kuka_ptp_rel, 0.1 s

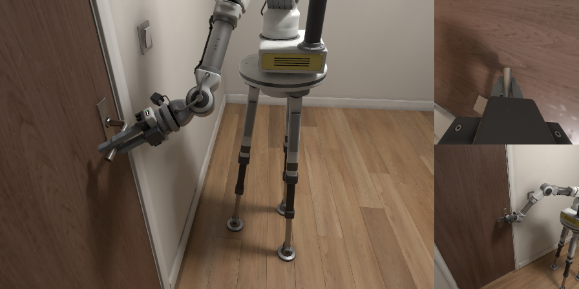R joints -72 70 -1 70 -110 46 41, 413 658 997, 85 39 -36, 25 30 92, 16. Torso joints 416. Camera 70 1165 1386, 14 -81 -57, -99 -15 -3

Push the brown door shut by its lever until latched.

PTP_REL {A1 -0.03, A2 -0.33, A3 -0.27, A4 1.14, A5 -3.45, A6 1.03, A7 6.38}
GRIP(0.0)
